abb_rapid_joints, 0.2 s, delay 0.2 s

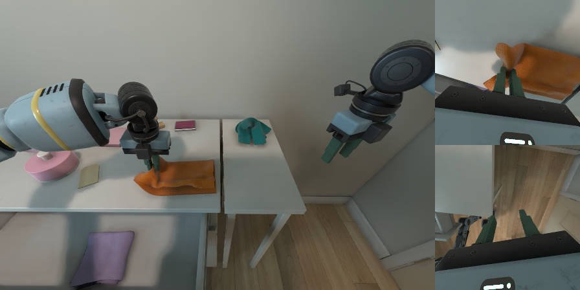R joints 147 55 -106 104 105 -91 28, 503 -302 955, 0 1 -100, 33 -94 0, 50. L joints 124 37 -91 98 -91 95 -115, 535 192 874, 0 10 -99, 6 -99 -10, 9. Torso joints 336. Base. Head 0 42. Camera 221 0 1243, 74 0 -67, 0 -100 0
T_ROB_R: MoveAbsJ [146.8,55.3,-106.1,104.4,104.6,-90.7,28.0], vmax, fine, tool0;
T_ROB_R: g_MoveTo 50.1;
T_ROB_L: MoveAbsJ [124.4,36.5,-91.1,98.0,-90.9,95.2,-115.1], vmax, fine, tool0;
T_ROB_L: g_MoveTo 9.3;
Set_torso [336.0];
Set_base [0.0,0.0,0.0];
Set_head [-0.1,42.0];

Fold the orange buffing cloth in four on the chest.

T_ROB_L: MoveAbsJ [127.6,29.3,-91.7,94.3,-89.9,101.4,-112.1], vmax, fine, tool0;
T_ROB_L: g_MoveTo 4.6;
Set_base [0.0,0.1,0.0];
